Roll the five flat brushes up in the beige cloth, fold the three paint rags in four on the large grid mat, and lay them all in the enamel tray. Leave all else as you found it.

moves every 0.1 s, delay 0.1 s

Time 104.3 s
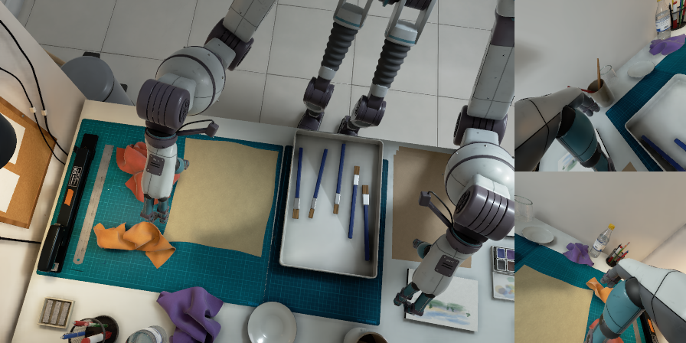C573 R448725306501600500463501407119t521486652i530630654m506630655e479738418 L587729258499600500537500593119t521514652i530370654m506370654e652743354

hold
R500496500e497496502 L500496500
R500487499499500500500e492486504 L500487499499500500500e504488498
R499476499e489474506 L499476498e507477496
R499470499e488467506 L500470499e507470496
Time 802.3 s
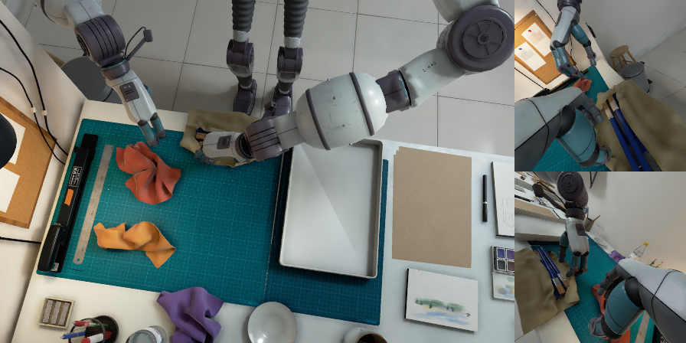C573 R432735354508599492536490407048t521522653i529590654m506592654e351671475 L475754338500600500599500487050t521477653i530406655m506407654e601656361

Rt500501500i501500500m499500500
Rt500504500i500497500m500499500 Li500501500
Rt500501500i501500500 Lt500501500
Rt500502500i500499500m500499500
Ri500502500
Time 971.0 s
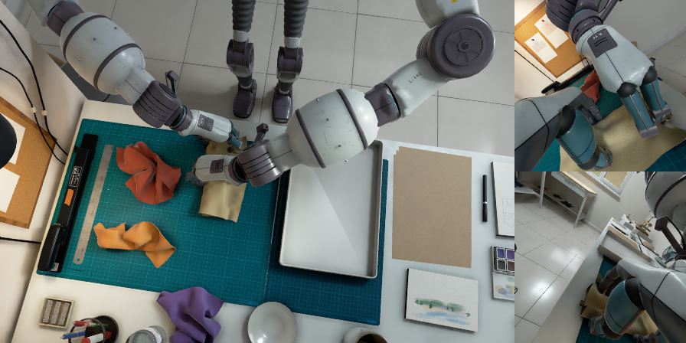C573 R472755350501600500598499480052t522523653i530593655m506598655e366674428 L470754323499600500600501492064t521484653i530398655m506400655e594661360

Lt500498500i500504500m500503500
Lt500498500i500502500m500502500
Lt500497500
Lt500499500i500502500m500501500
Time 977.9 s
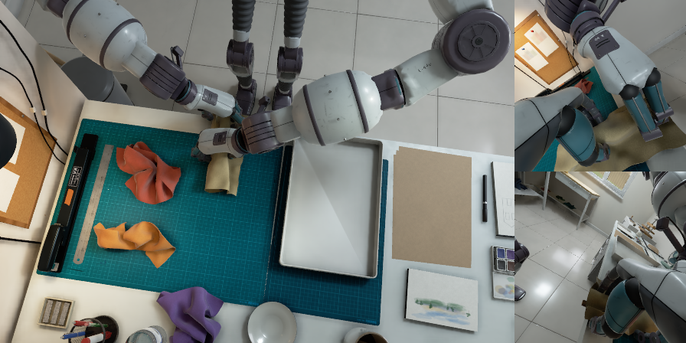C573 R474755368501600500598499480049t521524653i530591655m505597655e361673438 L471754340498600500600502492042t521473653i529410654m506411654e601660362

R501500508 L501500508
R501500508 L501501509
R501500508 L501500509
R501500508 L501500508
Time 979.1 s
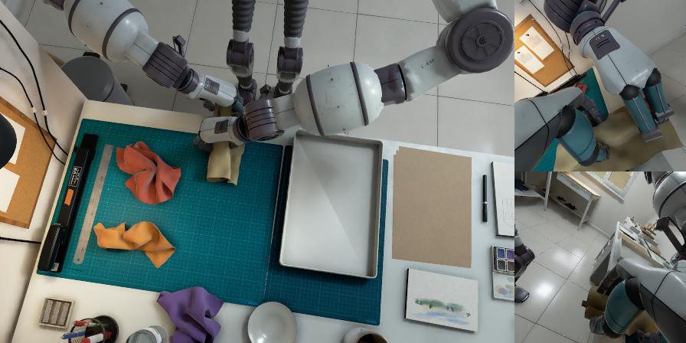C573 R474755376501600500598499480049t521524653i530591655m505596655e359673442 L472754348498600500600502492042t521473653i529410654m506411654e604661364

hold
hold
hold
R499501500500500499500
R498501500499501497500t501500500i500501500
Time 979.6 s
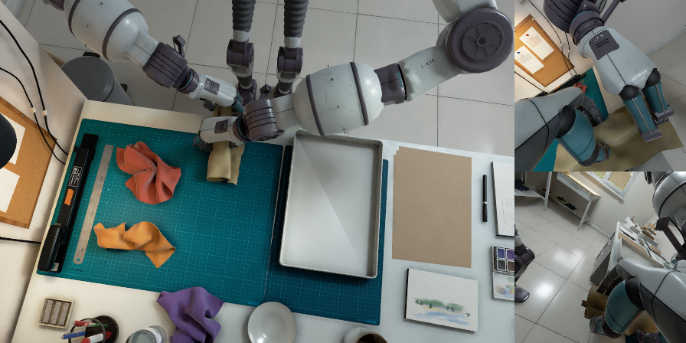C573 R475755376501600500598499480049t521524653i530591655m506596655e359673442 L472754348498600500600502492042t521473653i529410654m506411654e604661364

R498502501499502496500t501498500i500503500
R498502501499502495500m500498500
R498502501499501496500t500495500i500505500m500501500
R498502501499501495500m500501499
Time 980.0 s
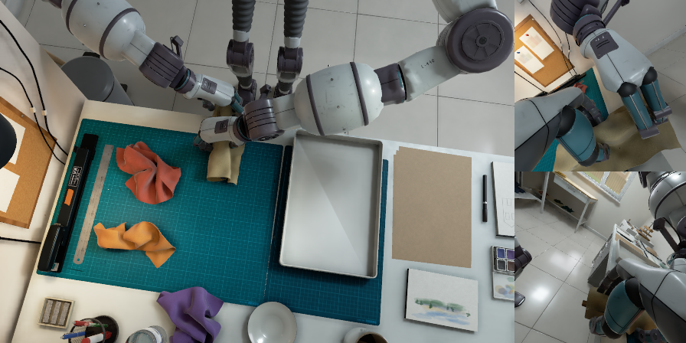C573 R474756376506600499597494478051t521523653i530593655m506596655e358673445 L472754348498600500600502492042t521473653i529410654m506411654e604661364

R498503501498501493500m500502499
R497504501498501491500t500499500
R498504501497500490500 L500500500
R498504500497500490500m501500500
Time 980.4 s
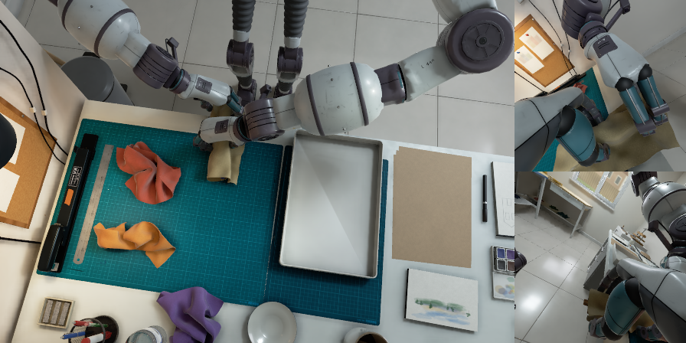C573 R474757376516599497596484477058t521519653i530597655m505598654e356672449 L472754348498600500600502492042t521473653i529410654m506411654e604661364

R498505500498500490500
R498505500498500490500t500502500i500498500m500499500e500505512
R499504500498500492500i500499500m499500500e501505510
R501502500498500494500t500503500i500498500e501505508 L501500500
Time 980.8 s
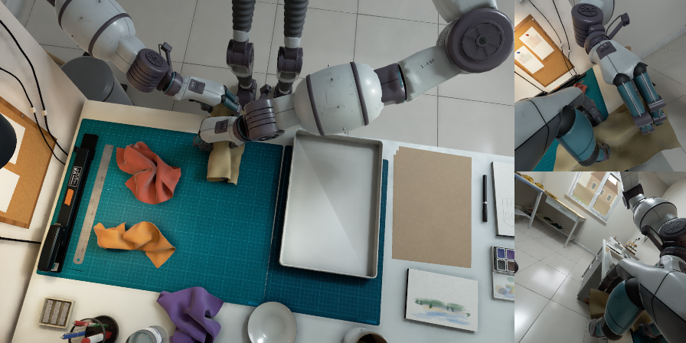C573 R474758376530595493593470478057t521519653i530597655m506598654e356674454 L472754348498600500600502492041t521473653i529410654m506411654e604661364

R502501499499501496500m500499500 Lt500498500m499500500
R502501499499501496500t500502500 L501501500t500501500i500499500m500498500
R502501499499500496500t500502500i500499500 L501500500t500504500i500498500m500496500
R502501500499500496500i500498500m500499500 Lt500503500m500498500
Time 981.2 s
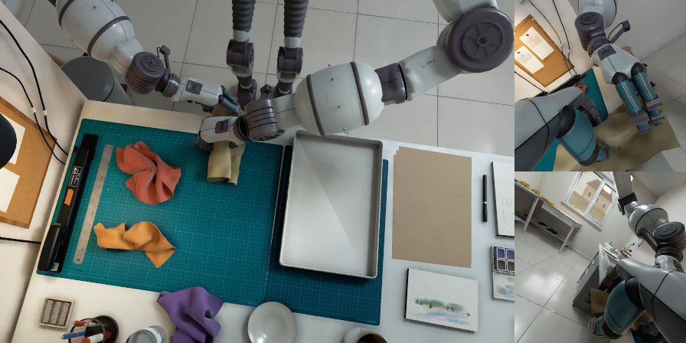C573 R474759376536593492590463478054t521522653i530595655m506597654e356676457 L473754348498600500600502492042t521473653i529410654m506411654e604661364

R502501500499500496500t500502500m500499500 L501500500t501505500i500495500m500496500
R502501500499500496500m500498500 Lt501502500i500498500m500498500
R502501500499500495500t500502500i500499500 L501500500t500505500i500496500m500495500
R502500499498500495500i500499500m500498500 L501500500t500502500i500499500m500498500
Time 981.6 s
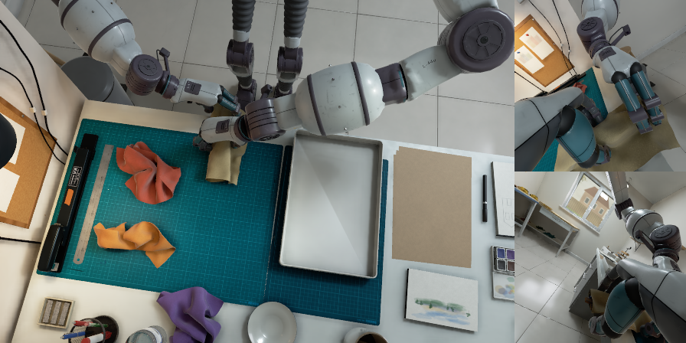C573 R475759376541591490588458479051t521523653i530593655m506596654e358679459 L473754348498600500600502492050t521477653i529406654m506407654e604661364

R502501500499500496500i500498500 Lt500505500i500496500m500496500
R501501499499500496500t500502500 Lt500501500i500499500m500499500
R501501500499500496500m500499501 Lt500504500i500496500m500496500
R501500500499500496500i500499500m500499501 L501500500t500501500i500499500m500499500
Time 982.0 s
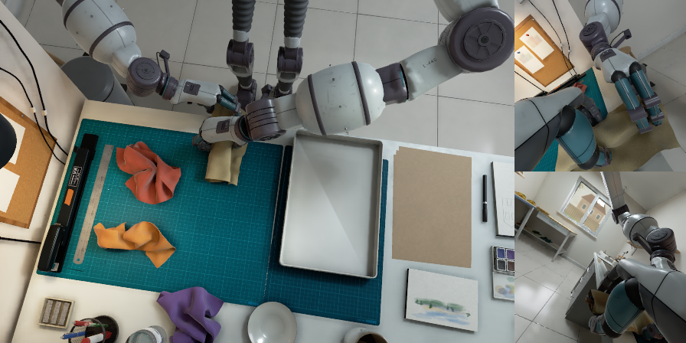C573 R476759375547588489585452479048t522525653i529592655m506594654e360683462 L473754348498600500600502492057t521481653i530403654m506403654e605661364

R502500500499500496500t500502500i500498500m500498500 L501500500t500505500i500495500m500496500
R502500499499500496500 Lm500496500
R501501500499500497500t500502500i500498500m500498500
Rt500502500i500497500m500497500
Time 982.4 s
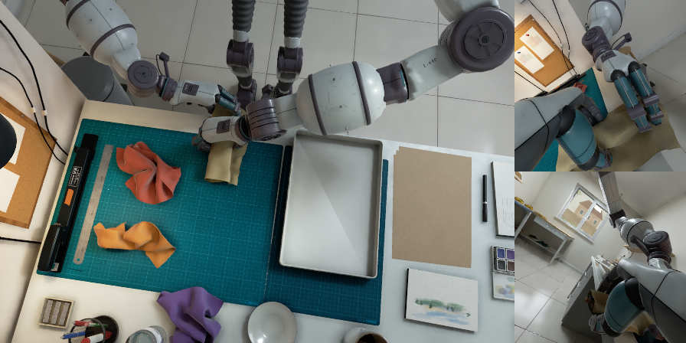C573 R477759375553584488582446480044t522527653i529590655m506592654e362686465 L473754348498600500600502492066t521485653i530399654m506399654e605660364

Rt500505500i500495500m500494500
Ri500495500m500491500
Rt499505500i500495500m500495500
Rt499505500i500495500m500494500
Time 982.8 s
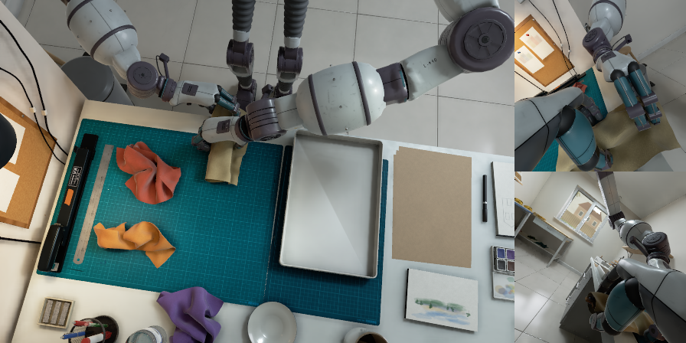C573 R477759375554583487581445481035t522531653i529585655m506587655e362687466 L473754348498600500600502492068t521486653i530398654m506397654e605660364

Rt500501500i500499500m500498500
Rt500502499i500498499m500497499
Rt500503499i500498499m500497499
hold
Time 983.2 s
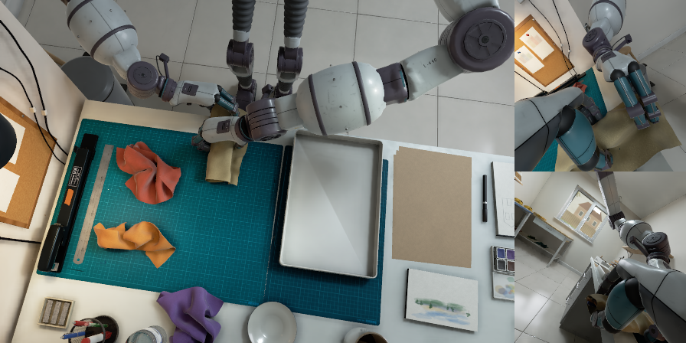C573 R477759375554583487581445481028t521534653i529581654m506583655e362687466 L474754348498600500600502492068t521486653i530398654m506397654e605660364

hold
hold
hold
hold
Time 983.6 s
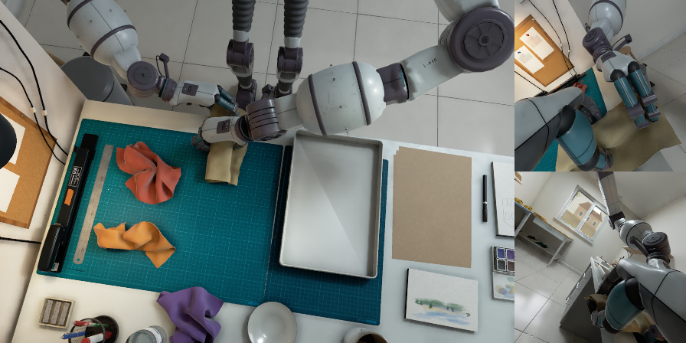C573 R477759375554583487581445481024t521536653i529580654m506582654e362687466 L474754348498600500600502492068t521486653i530398654m506397654e605660364

hold
hold
hold
hold
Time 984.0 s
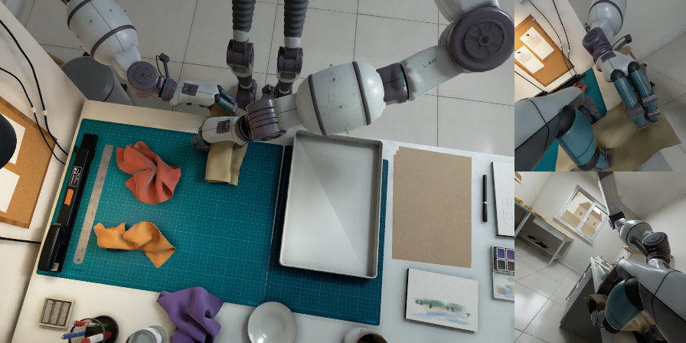C573 R477759375554583487581445481024t521536653i529580654m506582654e362687466 L473754348498600500600502492068t521486653i530398654m506397654e605660364

hold
hold
hold
hold
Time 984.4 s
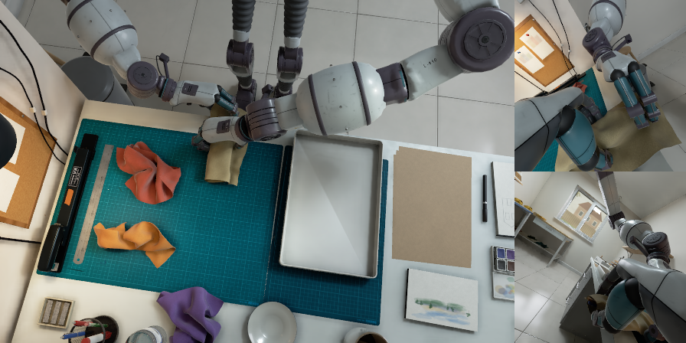C573 R477759375554583487581445481024t521536653i529580654m506582654e362687466 L474754348498600500600502492068t521486653i530398654m506397654e605660364

hold
hold
hold
hold
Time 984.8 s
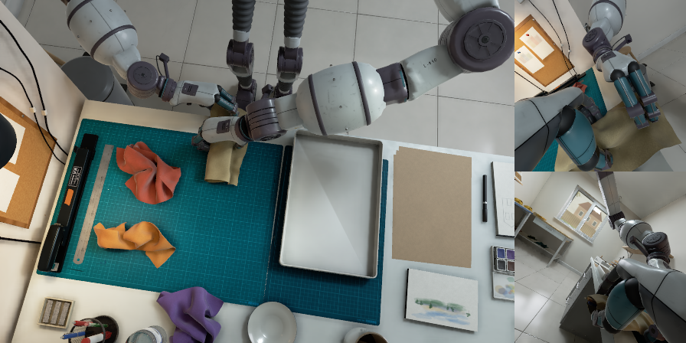C573 R477759375554583487581445481024t521536653i529580654m506582654e362687466 L474754348498600500600502492068t521486653i530398654m506397654e605660364

hold
hold
hold
hold
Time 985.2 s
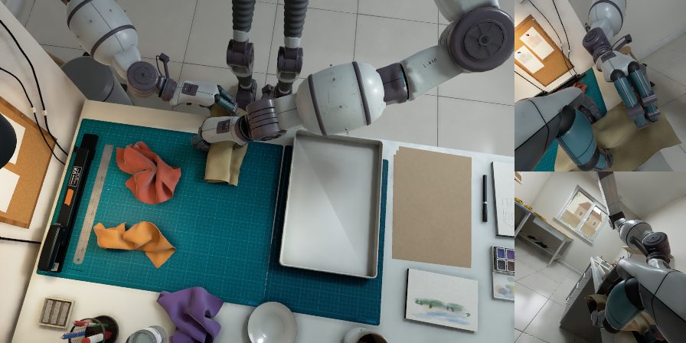C573 R477759375554583487581445481024t521536653i529580654m506581654e362687466 L474754348498600500600502492068t521486653i530398654m506397654e605660364

hold
hold
hold
hold
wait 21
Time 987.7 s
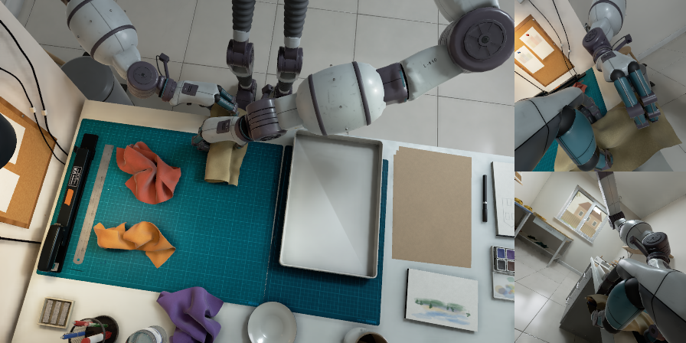C573 R477759375554583487581445481024t521536653i529580654m506581654e362687466 L474754348498600500600502492068t521486653i530398654m506397654e605661364

hold
hold
hold
hold
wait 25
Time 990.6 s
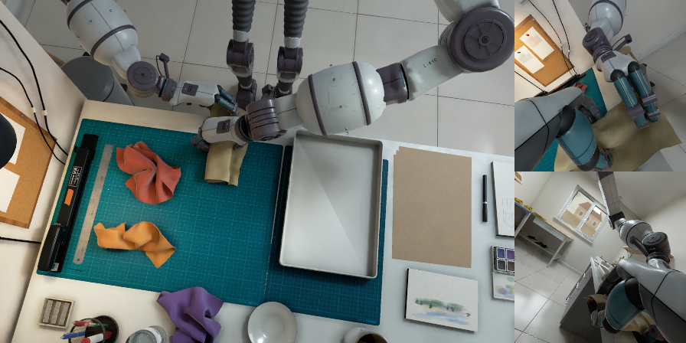C573 R477759375554583487581445481024t521536653i529580654m506581654e362687466 L474754348498600500600502492068t521486653i530398654m506397654e605660364

hold
hold
hold
hold
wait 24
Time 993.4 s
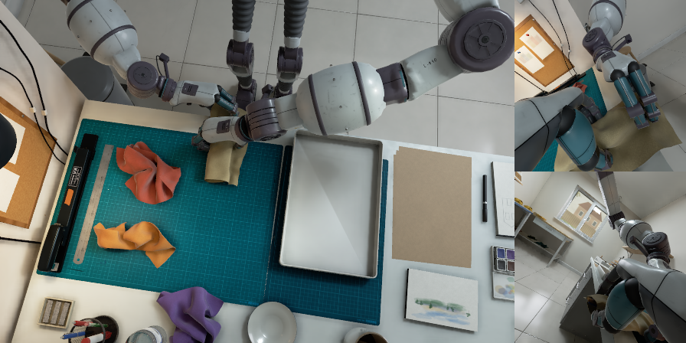C573 R477759375554583487581445481024t521536653i529580654m506581654e362687466 L474754348498600500600502492068t521486653i530398654m506397654e605661364

hold
hold
hold
hold
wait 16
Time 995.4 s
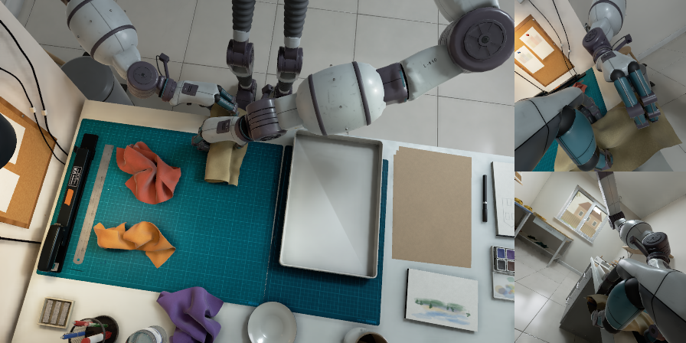C573 R477759375554583487581445481024t521536653i529580654m506581654e362687466 L474754348498600500600502492068t521486653i530398654m506397654e605660364

hold
hold
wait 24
R499501502500502500500
R499502503501503501500t500499500i500501501m500501500
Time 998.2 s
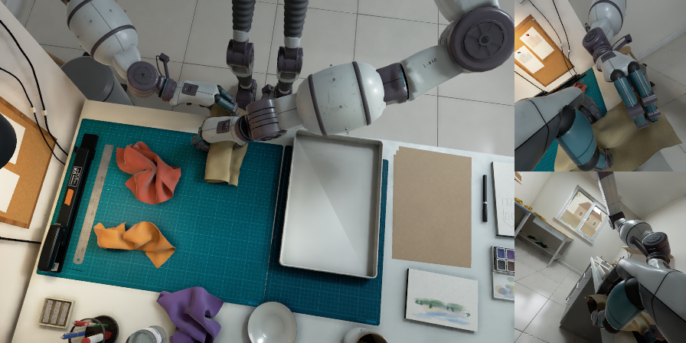C573 R477759375554583487581445481024t521536653i529580654m506581654e362687466 L474754348498600500600502492068t521486653i530398654m506397654e605660364

R498502504501504501500t500494501i500506501m500504500
R497502503500504501500t500496501i500504501m500502500
R498503504500504501500t500494500i500506500m500504500
R498502504500504500500t500499500i500501500m500500499
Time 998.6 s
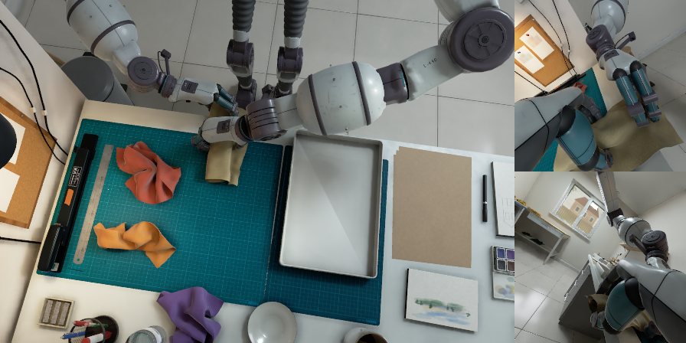C573 R476759376552584484580446476033t521532653i529584655m506586655e361685468 L474754348498600500600502492068t521486653i530398654m506397654e605661364

R499503503499504497500t500496500i500504500m500502500
R500504501497504493500t500499500i500501500m500500499
R501505500496504491500t500496500i500504500m500504500e515520522
R501505500496504490500t500499500i500501500m500501500
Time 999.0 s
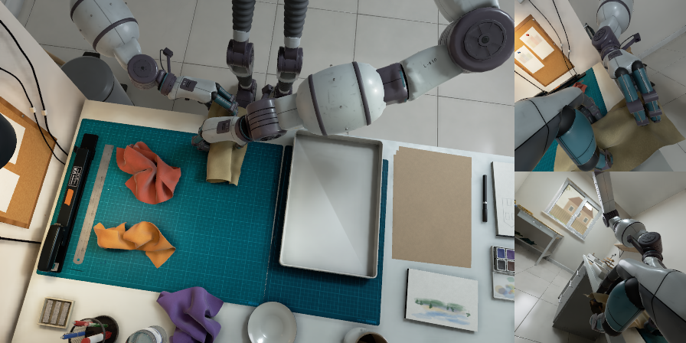C573 R476760377555581481577442473038t521529653i529587655m506589654e363688474 L474754348498600500600502492068t521486653i530398654m506397654e605661364

R501504499496504490500t500496500i500504500m500504500
R502504500496504490500t500499500i500501500m500499500
R502503500496503492500
R501502500497502494500t500503500i500497500m500499500e517516515
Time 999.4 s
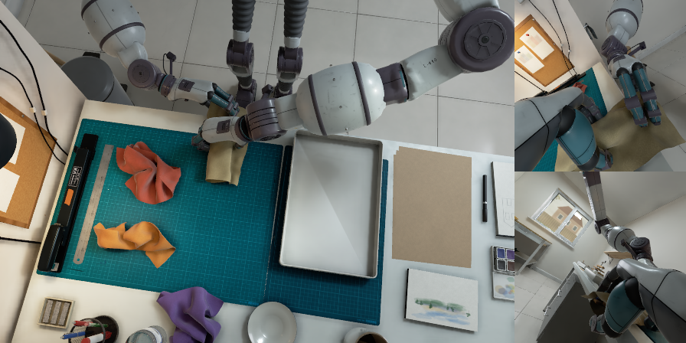C573 R477761377564572473566430472044t521526653i529590655m506592654e370697483 L473754348498600500600502492068t521486653i530398654m506397654e605660364

R501501499498502495500t500501500i500499500
R501501499498502495500t501504500i500498500m500499500e517515513
R501500499498501495500i500498500
R502501500498501495500
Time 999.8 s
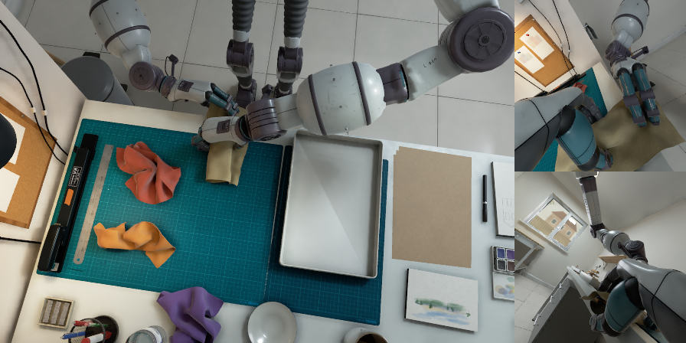C573 R477762376570564468558423473039t521529653i529588655m506590654e377703489 L473754348498600500600502492068t521486653i530398654m506397654e605661364

R502500499497502495500t500502500i500498500m500498500
R502501500498501495500e517512510
R501500500499500498500t500502500i500498500m500498500
R501497499501500502500m500498500
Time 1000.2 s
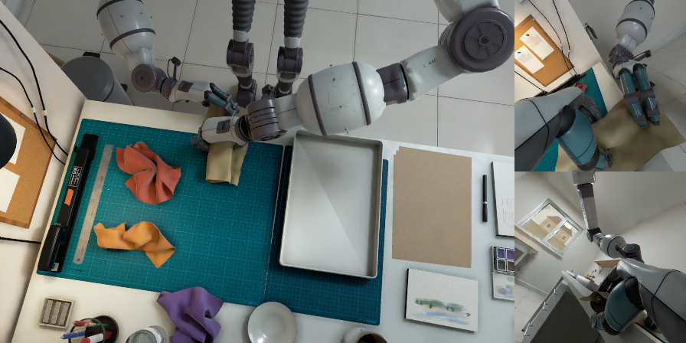C573 R478761376574558466553419475035t522531653i529586655m506588654e383708492 L473754348498600500600502492068t521486653i530398654m506397654e605661364

R501497499502500504500t500502500i500498500
R501497500502500503500t500502500m500498500
R501497500501499503500t500502499i500498499
R501496500501499503500t500502499m500498500
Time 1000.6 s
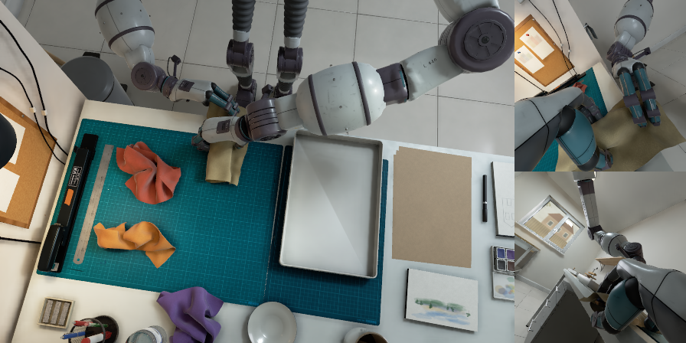C573 R478761376571562467556422473031t522533653i529584655m506586654e381706492 L473754348498600500600502492068t521486653i530398654m506397654e605661364

R501497499501499504500i500498500
R500498500502500503500t500501500
R500498499501500502500t499498501i500501501m500499500
Rt499502501i501498500m500496500
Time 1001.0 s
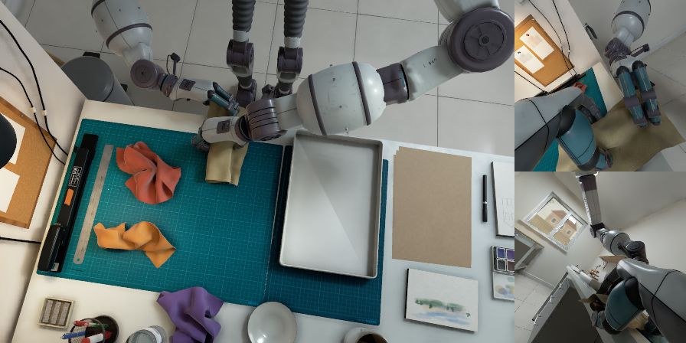C573 R479759376568566469560425472027t522535653i529582655m506584654e378704490 L474754348498600500600502492068t521486653i530398654m506397654e605661364

Rt499503500i501495500m500495500
Rt500505500m500495500
Rt500505500i500496500m500495500
Rt500502500i500499500m500499500
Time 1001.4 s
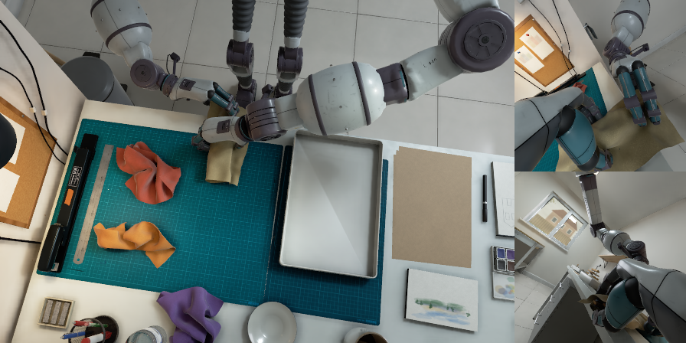C573 R479759376568566469560425472022t521537653i530578655m506580654e378703489 L474754348498600500600502492068t521486653i530398654m506397654e605661364

Rt500503499i500498499m500499499
Rt500503499i500498499m500499499
hold
hold
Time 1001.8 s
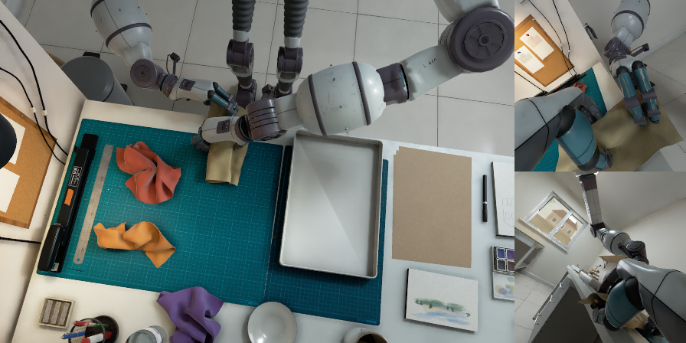C573 R479759376568566469560425472015t522540653i530575654m506578654e378703489 L473754348498600500600502492068t521486653i530398654m506397654e605661364

Rm500499500
hold
hold
hold
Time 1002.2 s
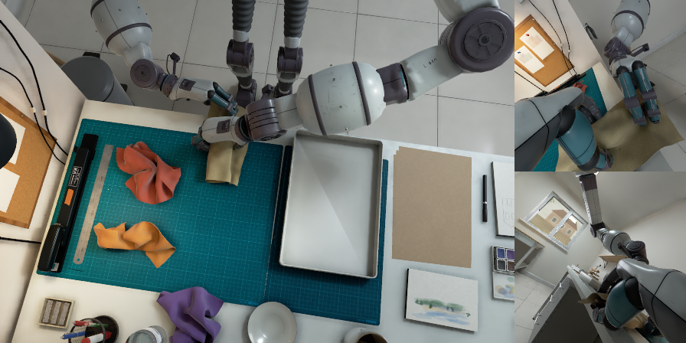C573 R479759376568566469560425472015t522541653i530575654m506578654e378703489 L473754348498600500600502492068t521486653i530398654m506397654e605661364

hold
hold
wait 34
R500498500501500501500
R500497500502500501500
